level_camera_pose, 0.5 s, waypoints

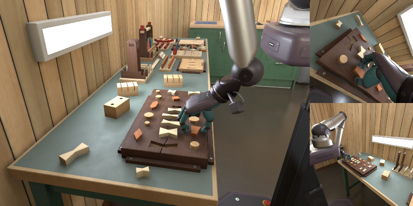R 125 374 591, 4 97 24, -98 -1 19, 38, tips 15 21 125, 24 76 125, 6 73 125, -10 41 63, -22 40 56. Base. Camera 429, 0 43 90, 100 1 0
R531594398504597524402499519038t500500500i500500500m500500500r500500500l500500500 B500500500

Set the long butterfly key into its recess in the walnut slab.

R523588396505598521403500524029t500507498i500495500m500498500r500500502l501499503
